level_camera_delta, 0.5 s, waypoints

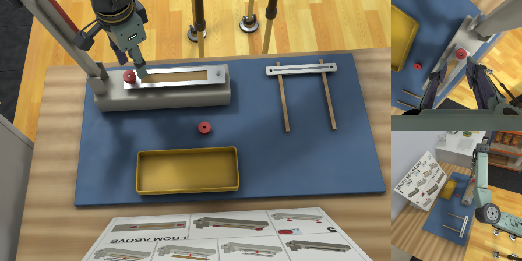R -161 635 444, 1 100 -1, -60 1 80, 42. Camera 1580, -5 91 41, 100 6 0

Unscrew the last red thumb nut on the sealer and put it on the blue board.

R482520498501510501500
